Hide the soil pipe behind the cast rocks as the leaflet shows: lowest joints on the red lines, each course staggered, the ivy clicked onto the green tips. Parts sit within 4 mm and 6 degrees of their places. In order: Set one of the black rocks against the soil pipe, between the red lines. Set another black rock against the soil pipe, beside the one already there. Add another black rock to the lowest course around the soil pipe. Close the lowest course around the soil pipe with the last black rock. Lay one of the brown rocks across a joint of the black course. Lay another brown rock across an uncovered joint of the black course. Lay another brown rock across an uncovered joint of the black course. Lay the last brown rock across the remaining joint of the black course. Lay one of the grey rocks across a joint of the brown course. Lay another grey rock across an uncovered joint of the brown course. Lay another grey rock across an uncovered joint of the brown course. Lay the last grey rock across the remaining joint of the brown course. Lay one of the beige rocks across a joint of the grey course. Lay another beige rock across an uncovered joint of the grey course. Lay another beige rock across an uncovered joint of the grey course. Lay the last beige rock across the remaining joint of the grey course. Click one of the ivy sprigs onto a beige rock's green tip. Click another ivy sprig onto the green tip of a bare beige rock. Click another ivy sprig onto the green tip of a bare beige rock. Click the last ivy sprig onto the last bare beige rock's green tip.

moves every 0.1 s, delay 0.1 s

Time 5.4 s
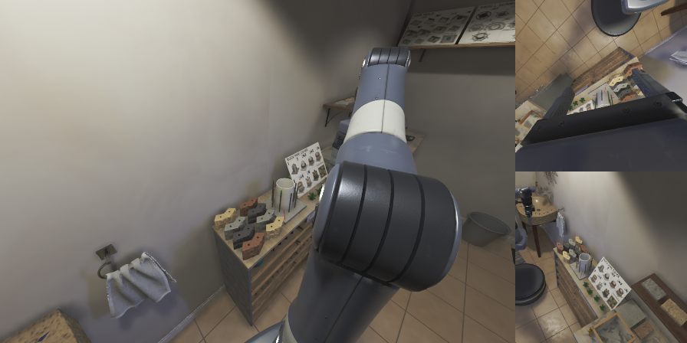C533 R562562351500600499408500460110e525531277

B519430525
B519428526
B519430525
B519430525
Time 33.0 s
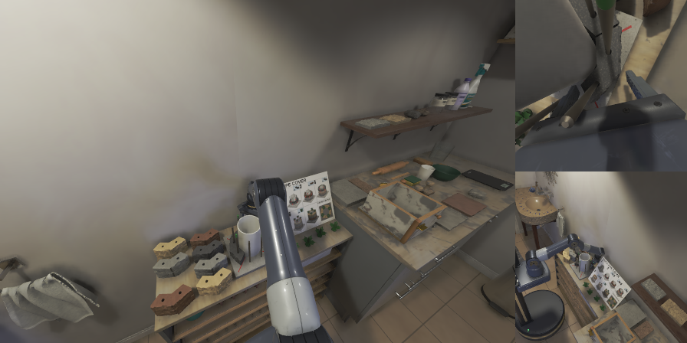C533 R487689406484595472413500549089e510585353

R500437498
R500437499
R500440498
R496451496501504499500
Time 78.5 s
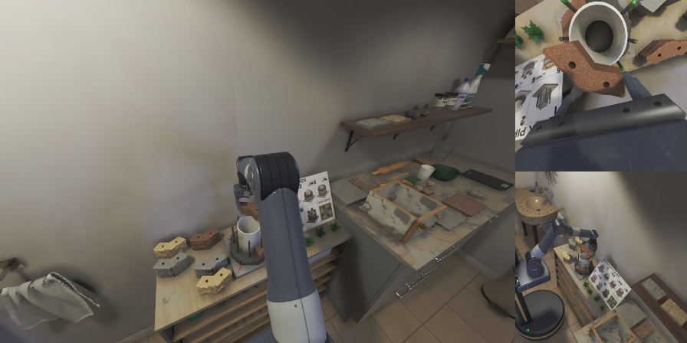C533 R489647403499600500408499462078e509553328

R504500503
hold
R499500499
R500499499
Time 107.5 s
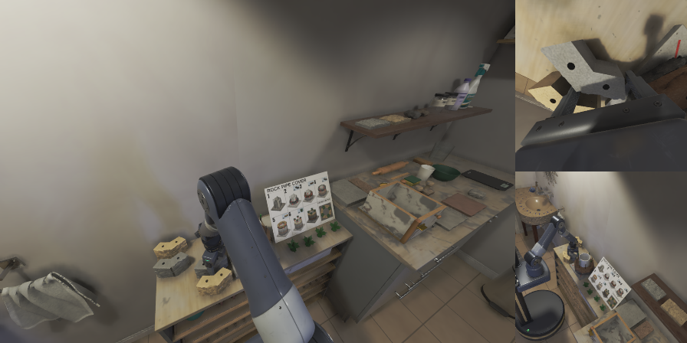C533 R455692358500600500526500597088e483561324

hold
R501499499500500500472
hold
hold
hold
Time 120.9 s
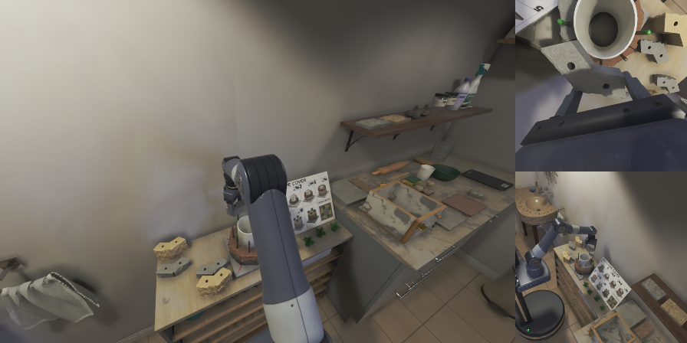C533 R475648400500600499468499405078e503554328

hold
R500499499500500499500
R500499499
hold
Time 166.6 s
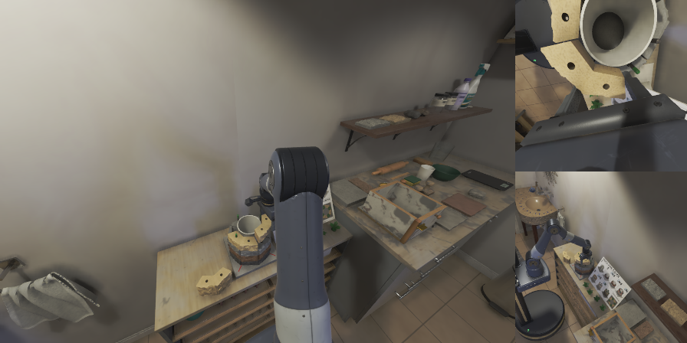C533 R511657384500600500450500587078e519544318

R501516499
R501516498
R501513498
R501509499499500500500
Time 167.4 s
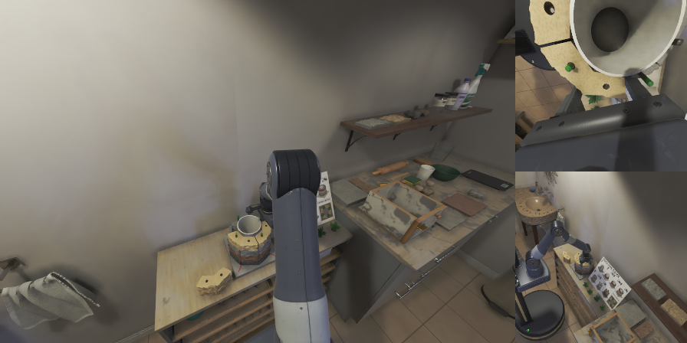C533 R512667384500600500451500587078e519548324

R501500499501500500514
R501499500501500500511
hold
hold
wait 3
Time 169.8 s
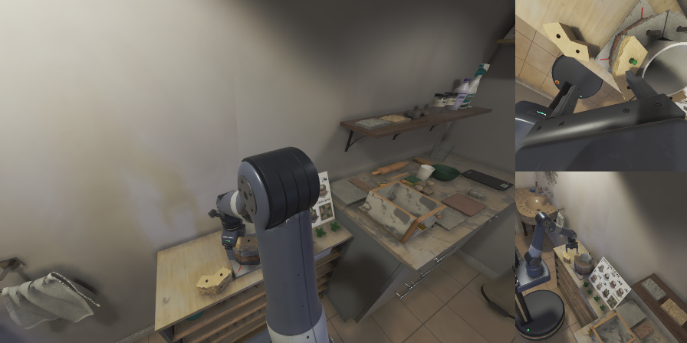C533 R475657352501600501520499598089e507537301

R469546473
R479547481500501501500
R488542489
R495531495
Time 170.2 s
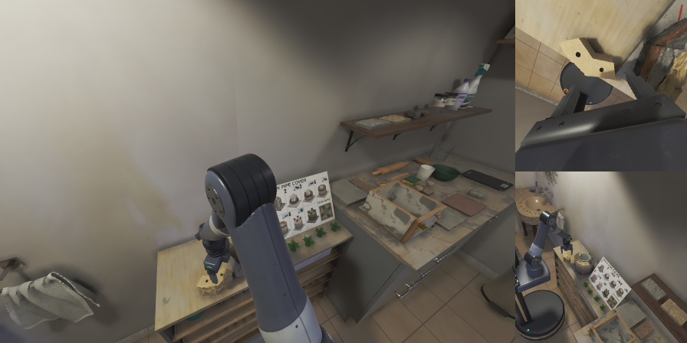C533 R463676342501600500526500596089e494544307

R499519499
R501509500
hold
R501500500
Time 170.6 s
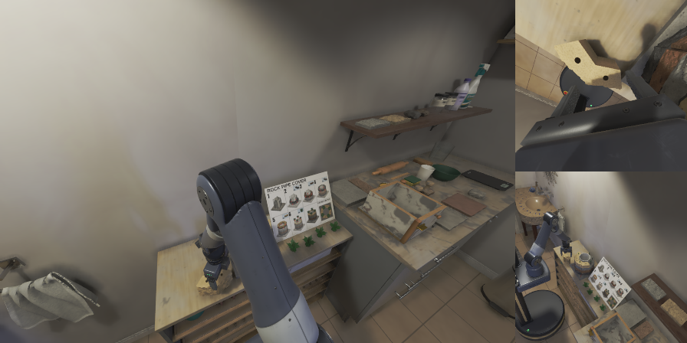C533 R462684341500600500526500597089e488549312

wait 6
R502500500
hold
R501499500
hold
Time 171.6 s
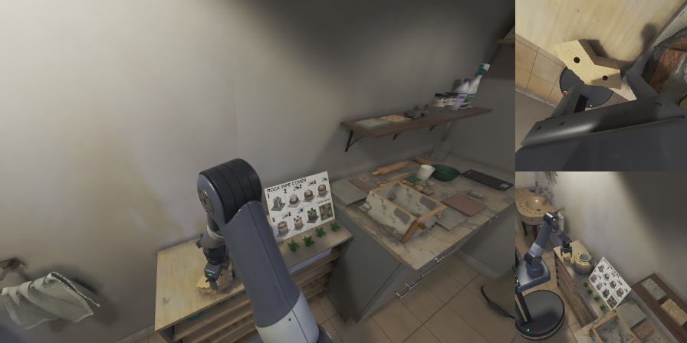C533 R463684341500600500526500597089e488549313

R501500500
R501504500
R502509500
R502513499
R501515499
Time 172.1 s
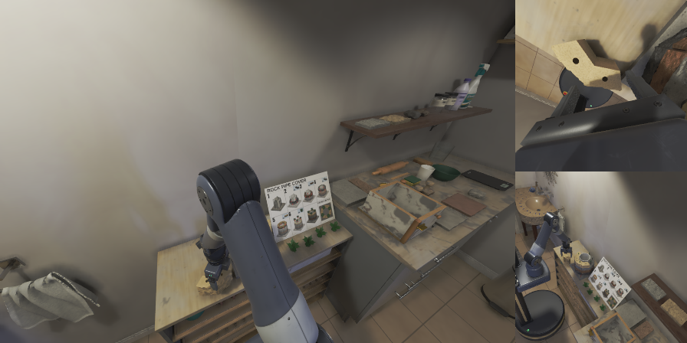C533 R463686341500600500526500597089e487550314

R500514500
R500510500
hold
R501501499
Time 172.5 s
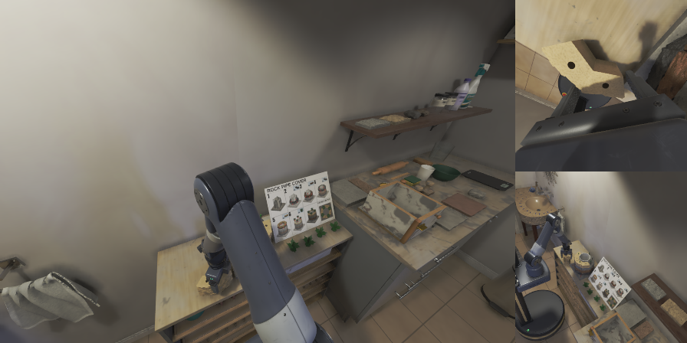C533 R463692341500600500526500597089e484554317

hold
hold
R501499500500500500472
hold
hold
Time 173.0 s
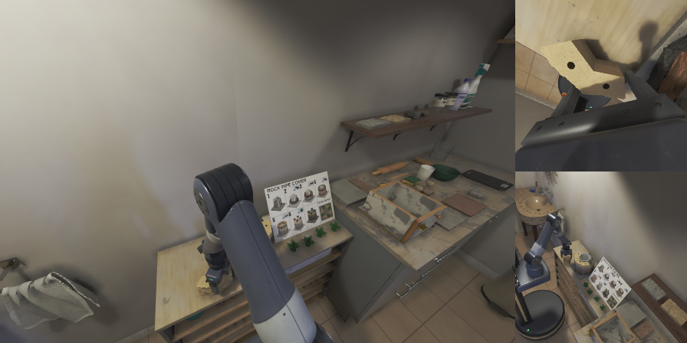C533 R463692341500600500526500597087e484554318

hold
R501498500
R501490500
R501478500
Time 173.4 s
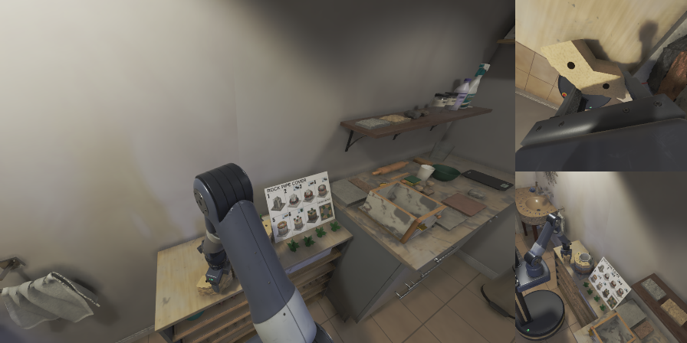C533 R463692341500600500526500597077e484554317

R501461500500499501500
R503446503500496501500
R507440513500485500500
R511439524500474500500
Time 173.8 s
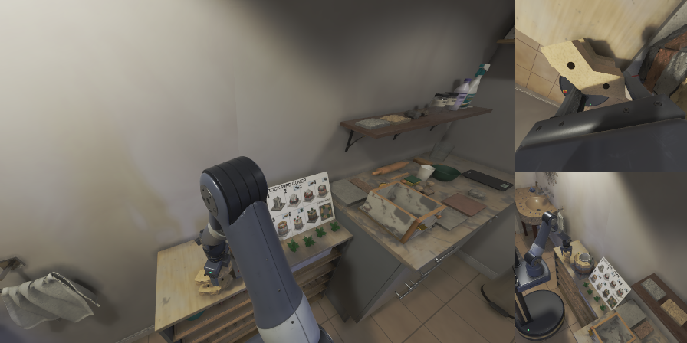C533 R463677342500600500523500597077e492545308

R515445533500465500500
R519449541500457500500
R521460546500453499500
R523469552501449500500
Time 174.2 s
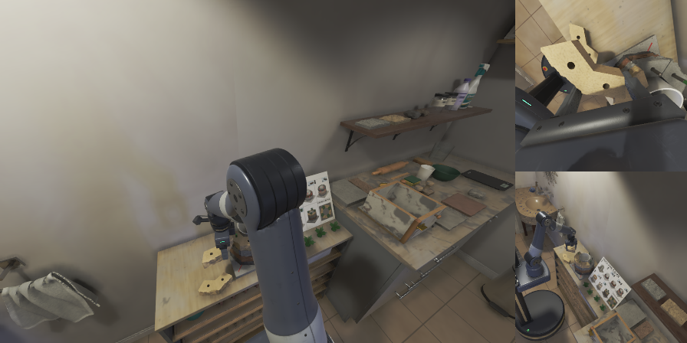C533 R469653355500600500473500596077e505538301

R525484554501447500500
R526493556500445500500
R525498557500445499500
R525499556501445500500
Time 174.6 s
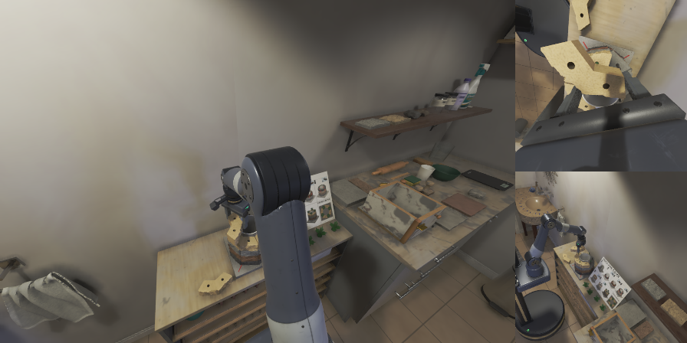C533 R479644378500600500412500547077e508542311

R524502551501447500500
R522506546500451499500
R515510533500463499500
R509512520500476500500
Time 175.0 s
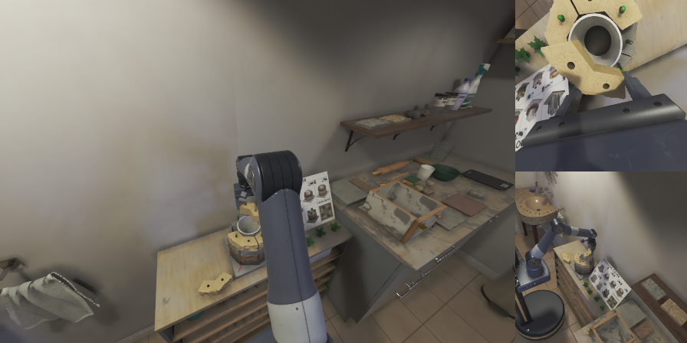C533 R489646401500600500404500471077e510551326

R504507508501489500500
R502503502
R500500499
hold
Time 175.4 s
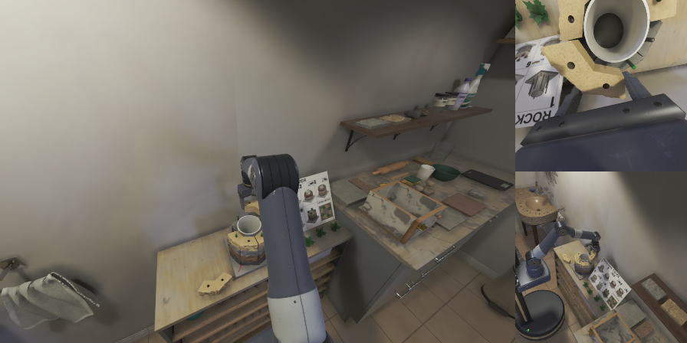C533 R492650406500600500413500451077e510555331

R500499499
hold
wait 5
R500498498
hold
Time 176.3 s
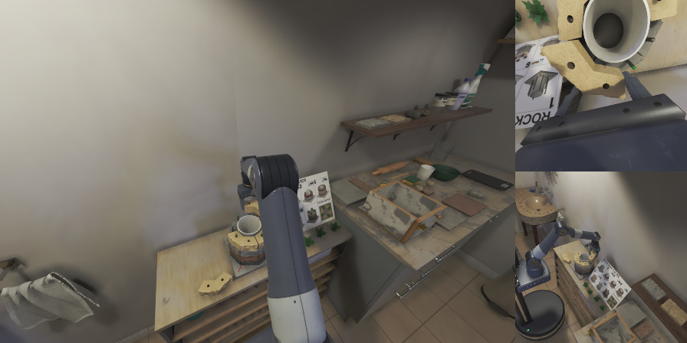C533 R492650406500600500413500451077e510555331

hold
hold
R501501500
R501505500
R501509499
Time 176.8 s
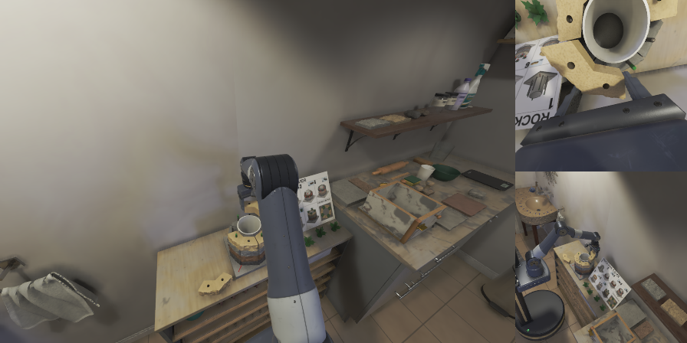C533 R491651406500600500413500451077e510555331

R500512499
R500513499
R501514499
R501514499
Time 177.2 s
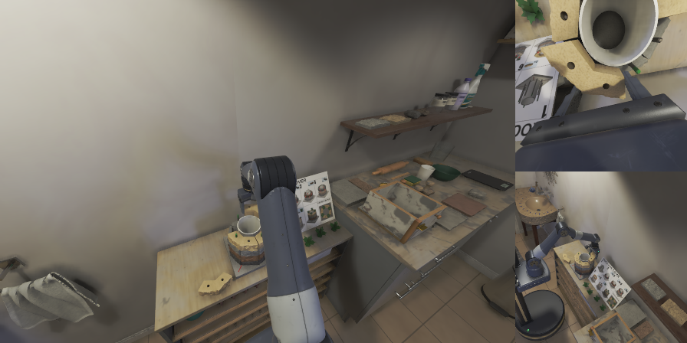C533 R491657407500600500413500451077e509557333

R501515500
R501515500
R501513500
R501509500
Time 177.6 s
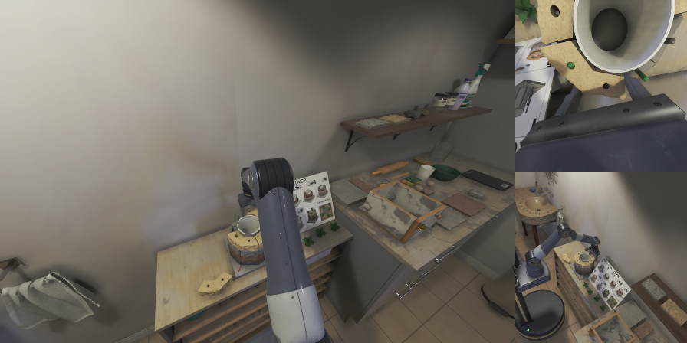C533 R491665407500600500413500451077e509560336

R501505500
R501501500
R501499500500499499500
hold
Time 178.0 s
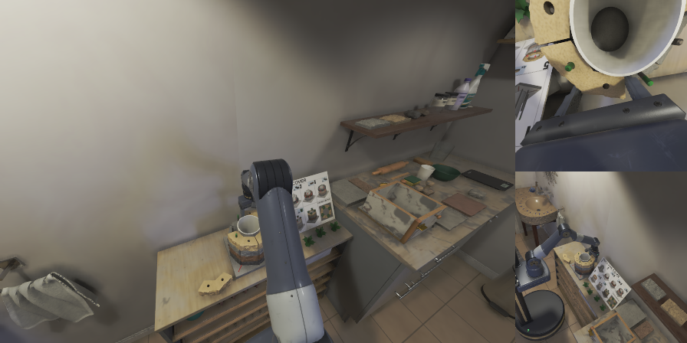C533 R491667407500600500413500451077e509562337

hold
R501499499501500500514
R501499499501499500511
hold
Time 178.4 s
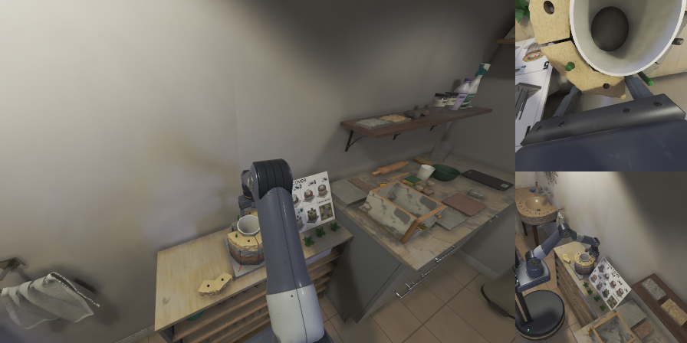C533 R491667407500600500413500451085e509562337

hold
hold
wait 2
R501489499
R501478499
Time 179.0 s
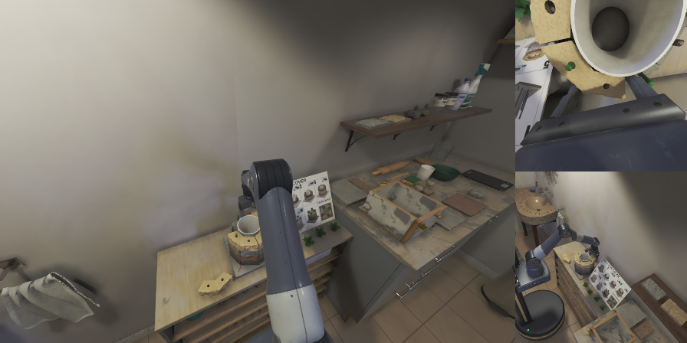C533 R491667407500600500413500450088e509562337

R501466499
R500462498
R497471493500494500500
R492485485500486500500
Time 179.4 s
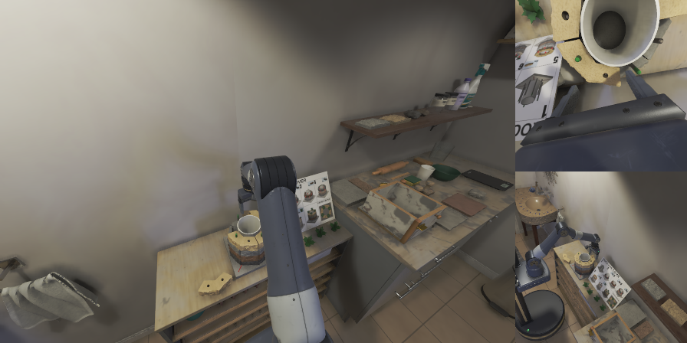C533 R491654406500600500413500450088e510557333

R483495470500473500500
R476498456500461500500
R470499446500454499500
R468500443500452499500
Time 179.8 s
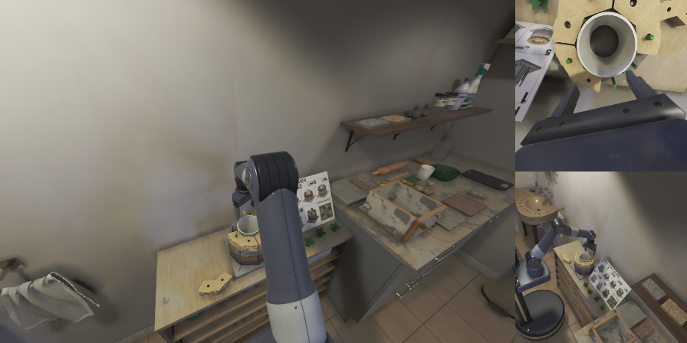C533 R484651394500600500439500420088e507550324

R467501441500451500500
R468504442499451500500
R468513442499452500500
R469523446500455500500
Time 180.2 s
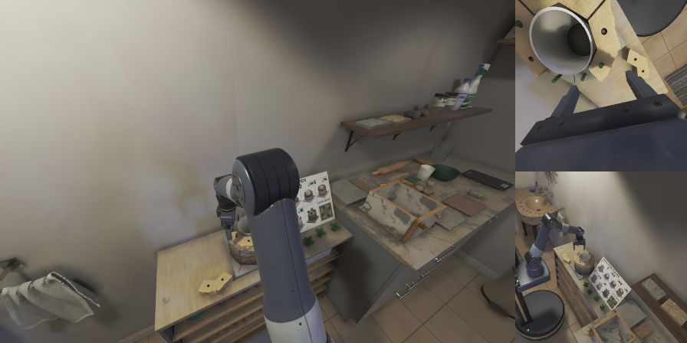C533 R470652369500600500509500400088e503542309

R471533449500457500500
R474541454499460500500
R478548460499464500500
R481553467500469501500
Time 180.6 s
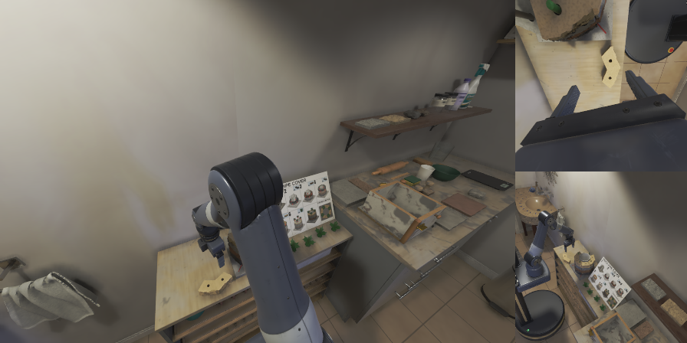C533 R457665347501600500568500427088e494543305

R487551478500478501500
R493547487500488500500
R498535495500495500500
R500521499
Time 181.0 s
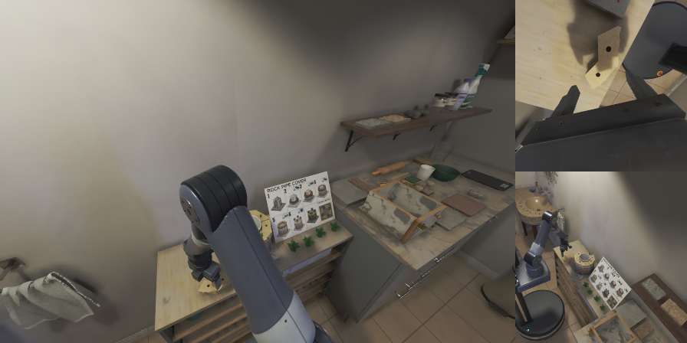C533 R451688336501600500589500455088e480553311

R501509500
hold
R501500500
hold
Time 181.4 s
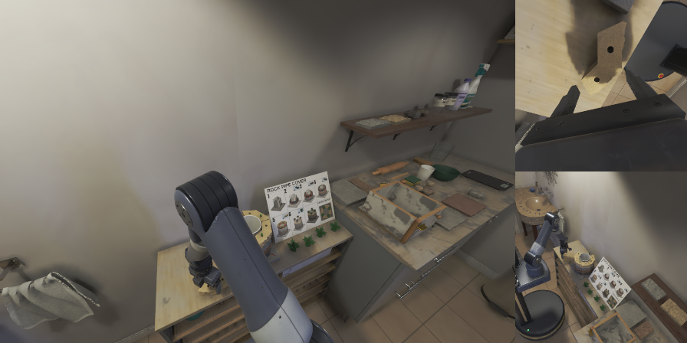C533 R451694336500600500590500456088e476557314

hold
hold
hold
R502500501
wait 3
R501503499
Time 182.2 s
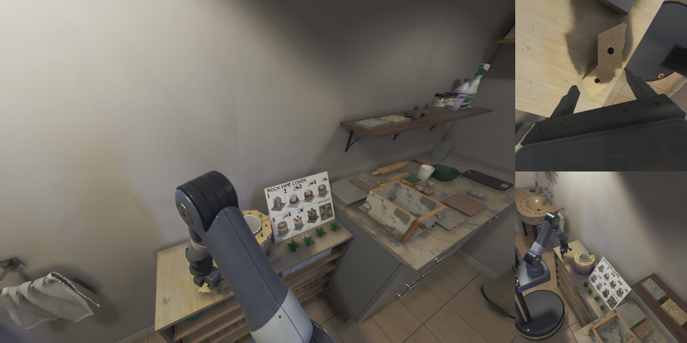C533 R451694336500600500590500456088e477557314

R502508499
R502511500
R501511500
R501510500
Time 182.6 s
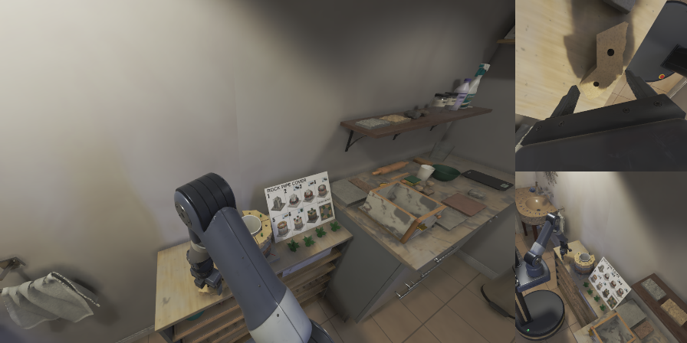C533 R451698336501600500590500456088e475559316

R501509500
hold
R501501500
hold
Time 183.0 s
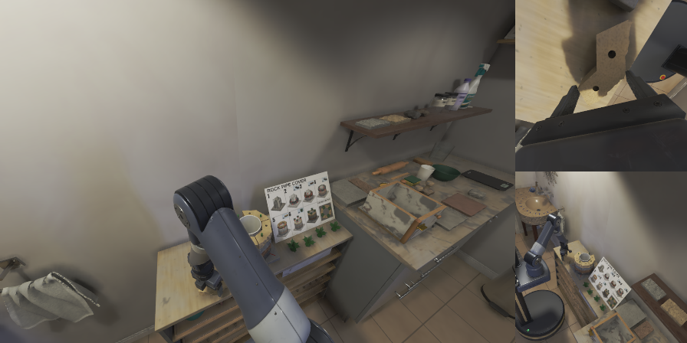C533 R451701336500600500590500456088e473562317

hold
R501499499500500501472
hold
R501499500
hold
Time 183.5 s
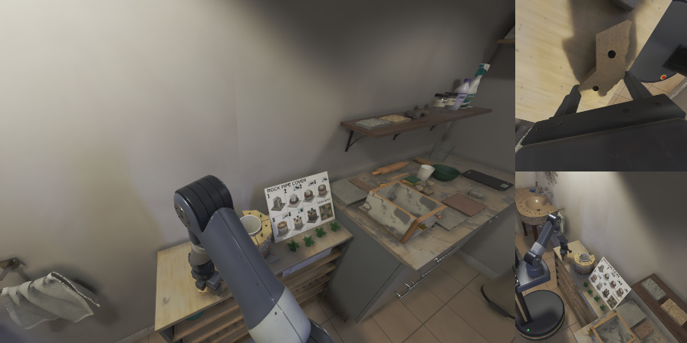C533 R451701336500600500590500456079e473562317

R501498500
R501490500
R501479500
R502461501500502500500
R503446505500507499500
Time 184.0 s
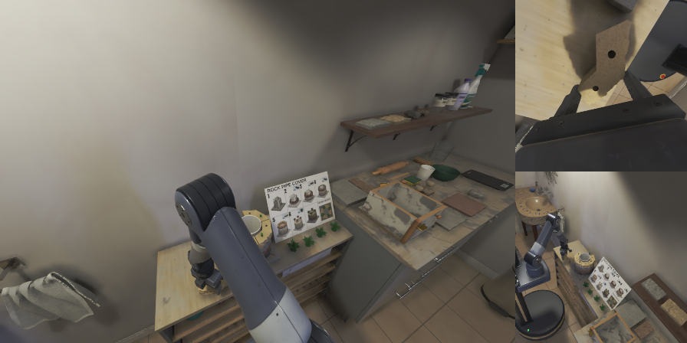C533 R451697336499600500590501456078e476559315

R506439514500518500500
R510440524500529500500
R514445533500537500500
R515447540500542500500
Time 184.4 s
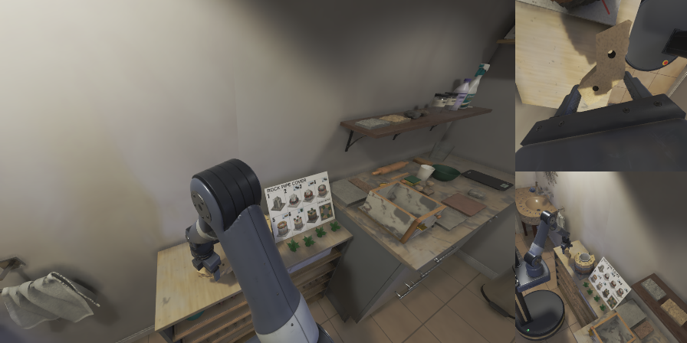C533 R454673342500600500575500434078e490545307

R516452544500546500500
R517458546500548500500
R519470550501551500500
R519484551501553500500
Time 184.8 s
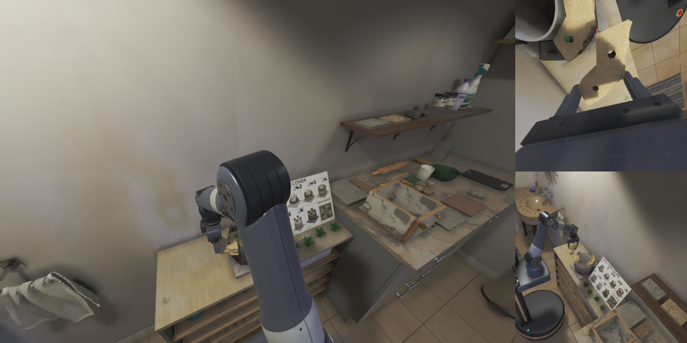C533 R460652361500600499516499401078e500541306

R519493551500553500500
R520497552500555500500
R519498548500552500500
R516498542500547500500
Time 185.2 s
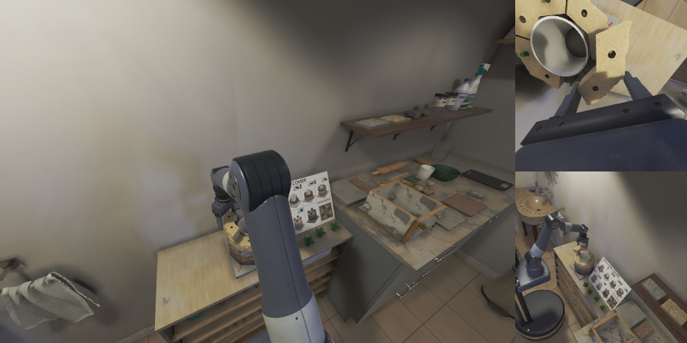C533 R468648383500600500439500421078e502547317

R512498530500536500500
R508499517500523500500
R504499507501511500500
hold
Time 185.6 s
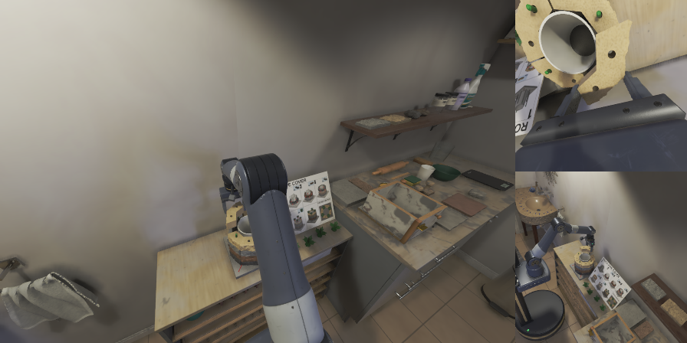C533 R474648397500600500406500465078e503553326

R500500499
hold
hold
R501498499499500500500
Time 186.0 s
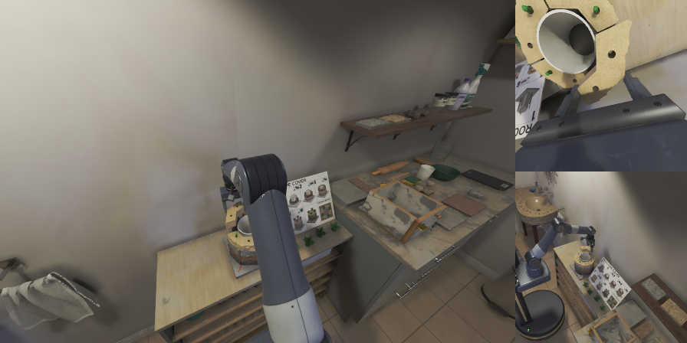C533 R474648398500600501405500468078e502553326

hold
hold
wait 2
R501498498
hold
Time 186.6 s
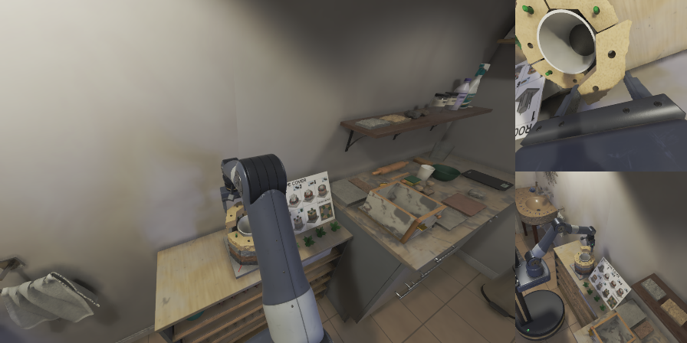C533 R474648398500600500405500468078e502553327

hold
hold
R500501498
R500505498
R500509498
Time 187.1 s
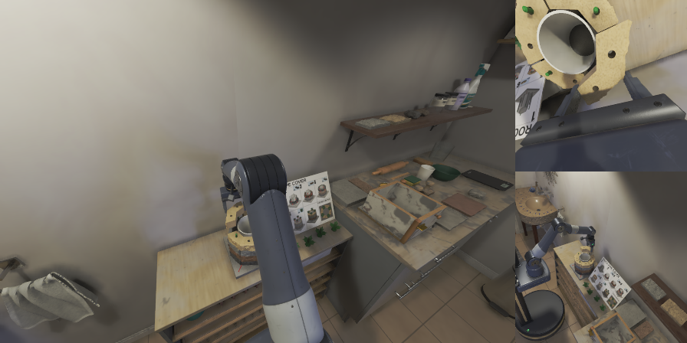C533 R474649398500600500405500468078e502553326

R501511498
R501512499
R500512499
R500512499
